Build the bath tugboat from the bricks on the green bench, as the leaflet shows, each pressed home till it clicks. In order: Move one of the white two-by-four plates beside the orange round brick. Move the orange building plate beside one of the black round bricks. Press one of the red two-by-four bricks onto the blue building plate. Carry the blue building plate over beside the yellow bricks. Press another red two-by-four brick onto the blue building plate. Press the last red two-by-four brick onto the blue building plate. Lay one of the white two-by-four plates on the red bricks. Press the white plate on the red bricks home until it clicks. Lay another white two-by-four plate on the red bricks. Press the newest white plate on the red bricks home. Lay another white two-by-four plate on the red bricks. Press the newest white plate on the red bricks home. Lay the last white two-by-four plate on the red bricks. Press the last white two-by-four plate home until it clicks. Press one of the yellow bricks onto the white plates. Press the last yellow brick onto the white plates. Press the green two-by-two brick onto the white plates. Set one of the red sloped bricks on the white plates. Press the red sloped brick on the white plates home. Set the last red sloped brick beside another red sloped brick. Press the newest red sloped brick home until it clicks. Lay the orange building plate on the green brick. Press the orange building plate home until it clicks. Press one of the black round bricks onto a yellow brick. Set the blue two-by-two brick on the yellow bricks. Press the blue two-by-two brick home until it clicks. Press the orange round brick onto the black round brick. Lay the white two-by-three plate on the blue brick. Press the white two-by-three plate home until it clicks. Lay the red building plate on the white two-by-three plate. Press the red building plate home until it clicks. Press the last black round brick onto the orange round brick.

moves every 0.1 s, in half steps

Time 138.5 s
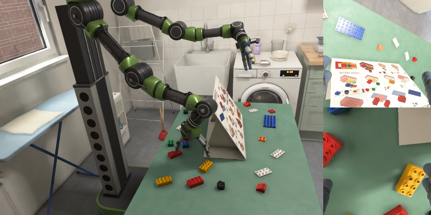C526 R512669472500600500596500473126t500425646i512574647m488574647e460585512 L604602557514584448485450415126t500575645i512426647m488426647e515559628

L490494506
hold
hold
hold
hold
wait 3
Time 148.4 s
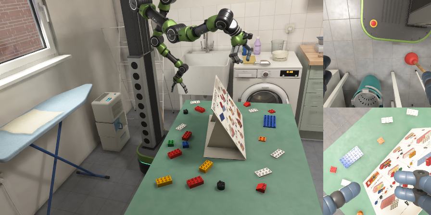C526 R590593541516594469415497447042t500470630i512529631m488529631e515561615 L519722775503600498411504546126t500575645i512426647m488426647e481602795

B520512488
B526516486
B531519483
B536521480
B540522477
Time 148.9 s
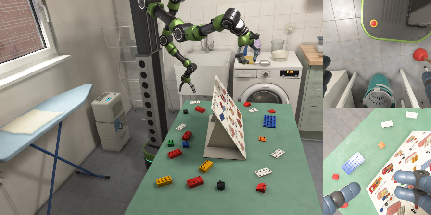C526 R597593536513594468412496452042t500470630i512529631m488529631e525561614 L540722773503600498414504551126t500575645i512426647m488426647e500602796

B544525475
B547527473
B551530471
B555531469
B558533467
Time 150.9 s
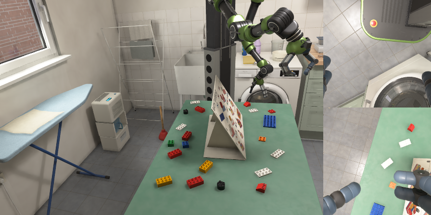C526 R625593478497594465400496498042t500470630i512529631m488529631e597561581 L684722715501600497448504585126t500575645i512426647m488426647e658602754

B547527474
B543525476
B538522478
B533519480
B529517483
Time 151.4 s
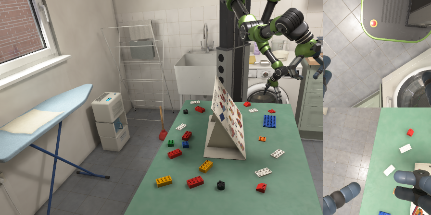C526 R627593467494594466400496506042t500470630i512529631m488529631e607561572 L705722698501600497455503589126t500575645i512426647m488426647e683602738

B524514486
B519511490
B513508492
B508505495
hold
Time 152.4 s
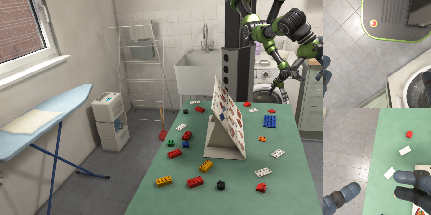C526 R627593463493594466400496509042t500470630i512529631m488529631e612561567 L712722692501600496457504590126t500575645i512426647m488426647e694602731

hold
hold
hold
hold
R501500504 L500504502
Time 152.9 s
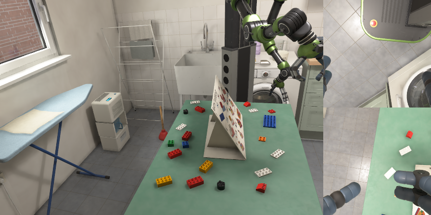C526 R627593463493594466400496509042t500470630i512529631m488529631e612561567 L712722692501600496457504590126t500575645i512426647m488426647e694602731

R501510502e500510498 L502512500e500514498
R501524502e500524498 L502526500e500528498
R501540502e500540498 L502540500e500542500
R501550502e500548500 L500554502e503550497
R499560504e500554500 L500562502e504556493
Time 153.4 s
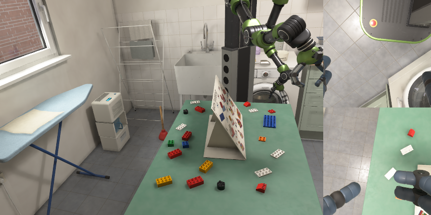C526 R627601463493594466400496509042t500470630i512529631m488529631e612567567 L712729692501600497457504590126t500575645i512426647m488426647e694608731

R499562504e500554500 L500564502e504558493
R499558504e500554500 L500558502e501556496
R501552502e500552498 L500556502e500554498
R501550502e500552498 L501554502e500554498
R501550502e500552498 L501554502e500554498
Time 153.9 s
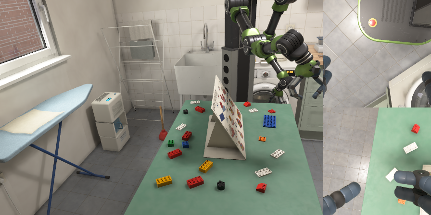C526 R627613463493594466400496509042t500470630i512529631m488529631e612579567 L712742692501600497457504590126t500575645i512426647m488426647e694620730

R501548502e500550498 L501550502e500554500
R501548504e500550498 L500550502e500552502
R501546504e500550498 L500550502e500552500
R501550504e500550500 L500554502e502552499
R500548502e500548498 L500552502e500552498
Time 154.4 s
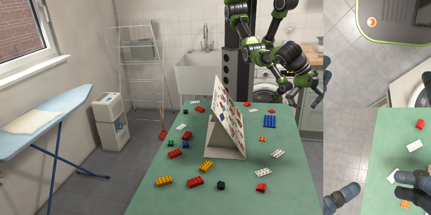C526 R627624463493594466400496509042t500470630i512529631m488529631e612590567 L712753692501600497457504590126t500575645i512426647m488426647e694631730

R500548502e500548498 L500550500e500552500
R500548502e500550498 L500550500e500552500
R501548504e500550498 L500548502e500552502
R501542504e500548498 L501544502e497550505
R501530504e501540496 L501532502e496542507
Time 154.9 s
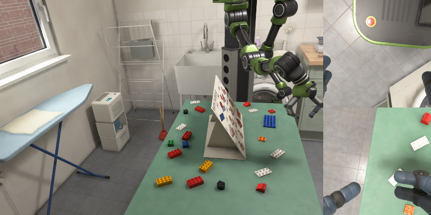C526 R627635463493594466400496509042t500470630i512529631m488529631e612601567 L712763692501600497457504590126t500575645i512426647m488426647e694642730

hold
hold
hold
hold
hold
R486500509506522491500
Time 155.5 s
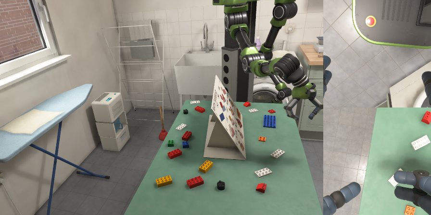C526 R627636463493594466400496509042t500470630i512529631m488529631e612604567 L712764692501600497457504590126t500575645i512426647m488426647e694645731

R467498517513544480500
R449498525519566472500
R442500527521576470500
R442528529523580471500
R444560528524580475500
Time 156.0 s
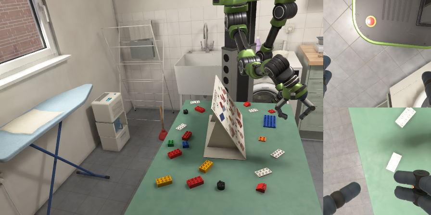C526 R617638468499598482417509556042t500470630i512529631m488529631e606610571 L712764692501600496457504590126t500575645i512426647m488426647e693645731

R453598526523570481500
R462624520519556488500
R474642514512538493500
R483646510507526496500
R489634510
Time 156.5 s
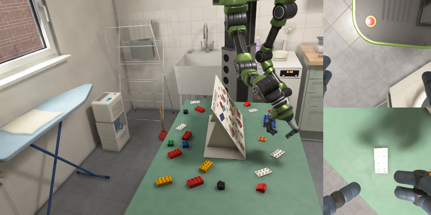C526 R610663471504600494441507580042t500470630i512529631m488529631e604615575 L712764692501600497457504590126t500575645i512426647m488426647e693645731

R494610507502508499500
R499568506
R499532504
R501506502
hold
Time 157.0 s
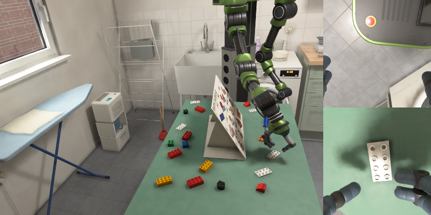C526 R609677471504600495444507583042t500470630i512529631m488529631e604615575 L712764692501600497457504590126t500575645i512426647m488426647e693645731

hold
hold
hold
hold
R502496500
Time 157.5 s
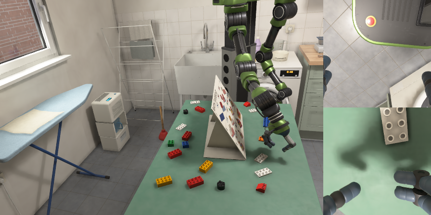C526 R609677471504600495444507583042t500470630i512529631m488529631e604615575 L712764692501600497457504590126t500575645i512426647m488426647e693645731

hold
hold
hold
R495470503
R484442500498498501500
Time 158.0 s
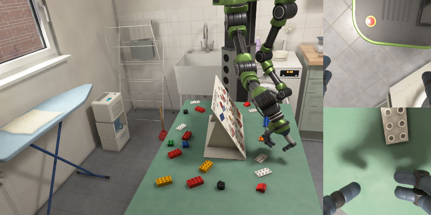C526 R609675471504600495444507583042t500470630i512529631m488529631e604615575 L712764692501600497457504590126t500575645i512426647m488426647e693645731

R451424497498494501500
R421428494500490502500
R405450492500488500500
R411474493500488500500
R439492498
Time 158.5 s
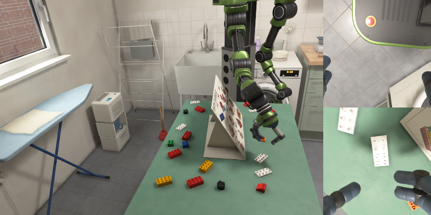C526 R593665469504600494438507578042t500470630i512529631m488529631e597610572 L712764692501600497457504590126t500575645i512426647m488426647e693645731

hold
hold
hold
R501498502 L500502502
R501508502e499506498 L500510502e502512500
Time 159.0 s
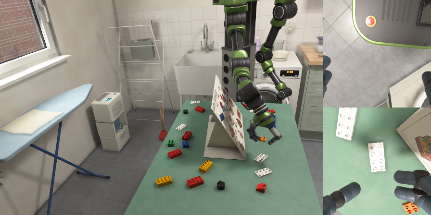C526 R591665469504600494438507578042t500470630i512529631m488529631e595608571 L712765692501600497457504590126t500575645i512426647m488426647e693645731

R500524502e499522498 L500528502e502528500
R501542502e500540498 L502546500e500544498
R501554502e500548498 L502556500e501554496
R501554502e500550498 L502556500e501554496
R501544502e500550498 L500548502e499550504
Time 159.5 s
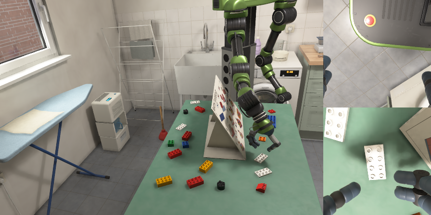C526 R591675469504600494438507578042t500470630i512529631m488529631e595616571 L712774692501600497457504590126t500575645i512426647m488426647e694653730

R501526502e500536498 L500530502e499536506
hold
hold
hold
hold
R501518504500498500500
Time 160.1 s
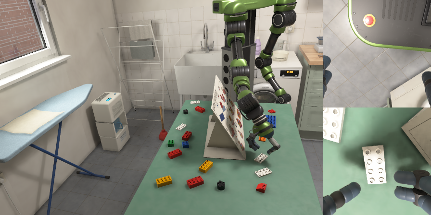C526 R591677469504600494438507578042t500470630i512529631m488529631e595620571 L712777692501600497457504590126t500575645i512426647m488426647e694658731

R501536504500498498500
R501542504
R501532502500498498500
hold
hold
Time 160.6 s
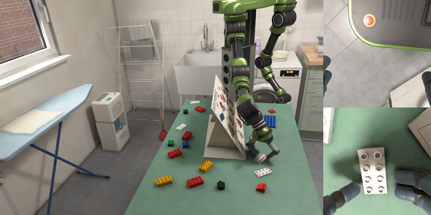C526 R591684469505600495436507577042t500470630i512529631m488529631e594618570 L712777692501600497457504590126t500575645i512426647m488426647e694658731

hold
hold
Rt500508500i500491500m500491500
Rt500512500i500488500m500488500
Rt500512500i500488500m500488500
Rt500501499i500499499m500499499
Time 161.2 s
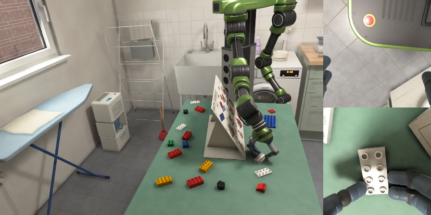C526 R591684469505600495436507577023t500480630i512520631m488520631e594618570 L712777692501600497457504590126t500575645i512426647m488426647e694658731

Rt500502498i500499498m500498498
Rt500502498i500499498
Rt500505499i500496499m500496499
hold
R500496502t500503499
R500490502t500504498m500496499
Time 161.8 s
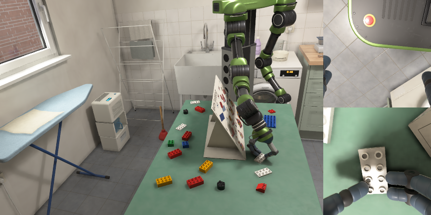C526 R591684469505600495436507577021t500481629i512519630m488519630e594618570 L712777692501600497457504590126t500575645i512426647m488426647e694658731

R503482503500500502500
R508470502
R519460505
R532450505
R540448505
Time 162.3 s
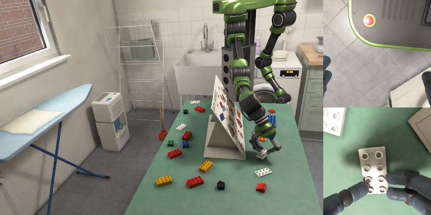C526 R595677469504600494436507577021t500481629i512519630m488519630e596621571 L712777692501600497457504590126t500575645i512426647m488426647e694658731

R538452503
R530464503
hold
hold
hold
hold
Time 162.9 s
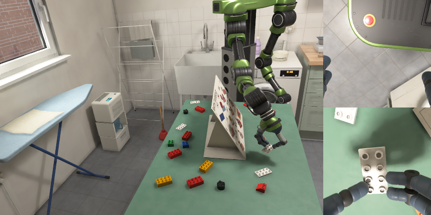C526 R599672469504600495436507577021t500481629i512519630m488519630e598622571 L712777692501600497457504590126t500575645i512426647m488426647e694658731

R501494502 L500498502
R501486502e502490500 L501490502e500490500
R501474502e502478500 L501478502e500478498
R501462502e500462500 L502464500e500464498
R499450504e500454500 L500454500e500454500
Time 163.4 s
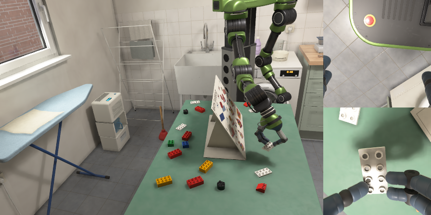C526 R599668469504600495436507577021t500481629i512519630m488519630e598619571 L712773692501600497457504590126t500575645i512426647m488426647e693655731

R499440504e500448498 L500442500e499448504
R500434502e500446498 L500438502e499444506
R501438502e500446498 L500440502e499446504
R501442502e502446499 L501446502e500448502
R501448502e502448500 L501450502e500450498
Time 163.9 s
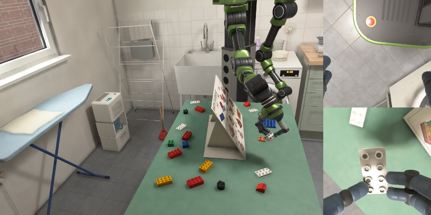C526 R599655469504600494436507577021t500481629i512519630m488519630e598608571 L712761692501600497457504590126t500575645i512426647m488426647e693644732

R501446502e502448500 L501450502e500450498
R501448502e502448500 L500450502e500450498
R501444504e502448500 L500448502e500448500
R501448504e502448500 L500450502e502448499
R501444504e500446500 L501448502e500448498
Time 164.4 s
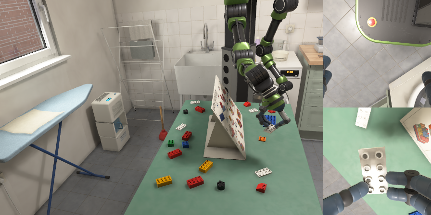C526 R599644469504600494436507577021t500481629i512519630m488519630e598597571 L712750692501600497457504590126t500575645i512426647m488426647e693633732

R501444502e500446498 L502448500e500448498
R501446502e500446498 L502448500e500450498
R501446502e500448498 L500448502e502450499
R501448504e500448500 L500450502e502448499
R501444504e500446500 L500448502e500448498
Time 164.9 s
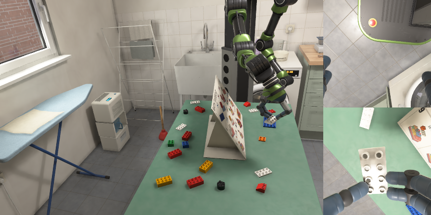C526 R599633469504600495436507577021t500481629i512519630m488519630e598586571 L712739692501600497457504590126t500575645i512426647m488426647e693622732

R501444504e500446500 L501448502e500448498
R500446502e500446498 L501448502e500448498
R500446502e500446498 L501448502e500450498
R501448502e500448498 L500450502e502450499
R501452502e502450500 L500456502e503452495
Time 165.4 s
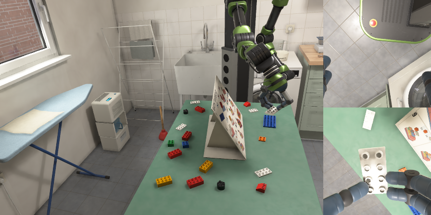C526 R599622469504600495436507577021t500481629i512519630m488519630e598575571 L712728692501600497457504590126t500575645i512426647m488426647e693611732

R501464504e502454500 L500468502e507458489
R501478504e502468500 L502480500e504472491
hold
hold
hold
hold
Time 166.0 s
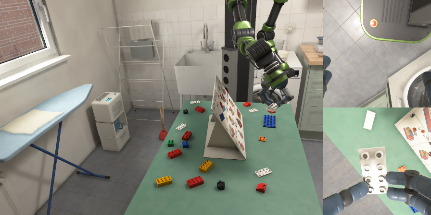C526 R599619469504600495436507577021t500481629i512519630m488519630e598570571 L712725692501600497457504590126t500575645i512426647m488426647e694605731

R499492506500502500500
R485484521500504500500
R466474541500506500500
R441462568500508500500
R423454591500512500500
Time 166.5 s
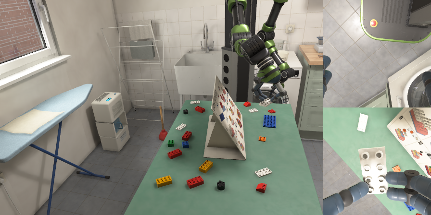C526 R593615476504600494439507579021t500481629i512519630m488519630e596575576 L712725692501600497457504590126t500575645i512426647m488426647e694605731

R411452606500516500500
R407454616500518500500
R408460620502518500500
R409466622502520500500
R413472625504520501500
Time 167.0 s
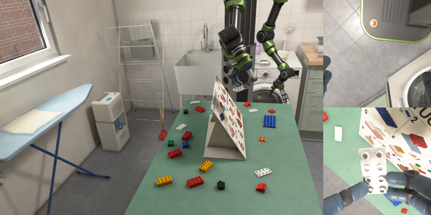C526 R573607500503600493450508586021t500481629i512519630m488519630e590589590 L712725692501600496457504590126t500575645i512426647m488426647e694605731

R414478628502522500500
R416486630502522500500
R419494633502522500500
R423502636502522500500
R428510637502524500500
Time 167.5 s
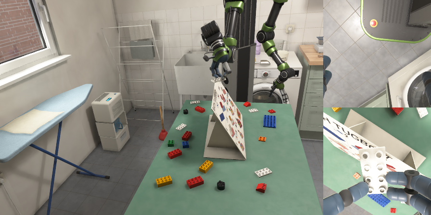C526 R556605527502600493465507593021t500481629i512519630m488519630e585599606 L712724692501600497457504590126t500575645i512426647m488426647e694605731

R432520638502524500500
R438530640502524499500
R446542639502524499500
R455552639502524500500
R466564636502524500500
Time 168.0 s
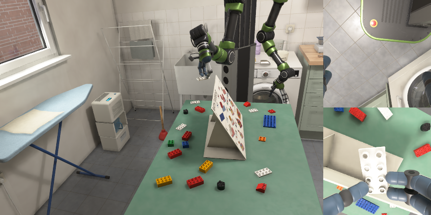C526 R543613556501600493482507598021t500481629i512519630m488519630e588607626 L712724692501600496457504590126t500575645i512426647m488426647e694605731

R477572632502524500500
R488582627500522500500
R498592623500522500500
R508600615500520502500
R518606607502520500500
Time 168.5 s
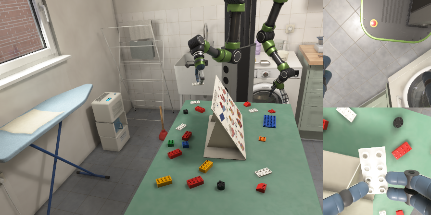C526 R541632581500600492498508600021t500481629i512519630m488519630e604613646 L712724692501600496457504590126t500575645i512426647m488426647e694605731

R530610600502520500500
R540614592502520500500
R550618584500518502500
R558620575500516502500
R566620567500514502500
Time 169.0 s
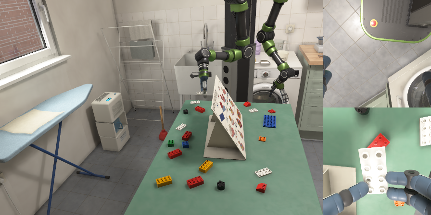C526 R550657600499600492511508599021t500481629i512519630m488519630e627611659 L712724692501600496457504590126t500575645i512426647m488426647e694605731

R573620558502512500500
R579614549502510500500
R577606539500508500500
R560590526500506500500
R536572515
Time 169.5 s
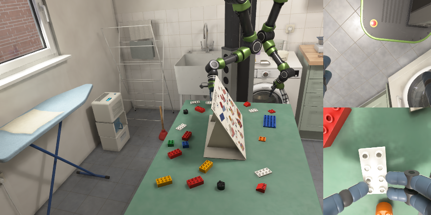C526 R565679609499600493518507598021t500481629i512519630m488519630e644605666 L712725692501600496457504590126t500575645i512426647m488426647e694605731

R515544506
hold
R500506500
hold
hold
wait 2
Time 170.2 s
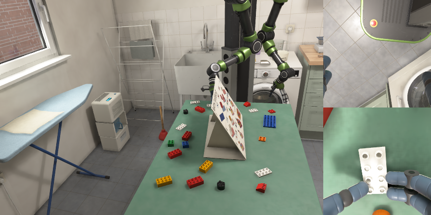C526 R566684609499600493518507598021t500481629i512519630m488519630e644605667 L712725692501600496457504590126t500575645i512426647m488426647e694605731

hold
R497500497
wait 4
R500502500t500502499i500498500m500499500
Rt500499500i500499500m500499500
Rt500498500i500502500m500502500
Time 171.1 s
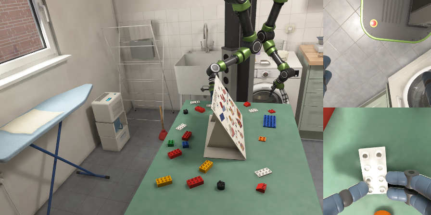C526 R566684609499600493518507598021t500481629i512519631m488519631e644605666 L712725692501600496457504590126t500575645i512426647m488426647e694605731

Rt500497500i500503500m500503500
Rt500496500i500505500m500505500
Rt500491500i500509500m500509500
hold
hold
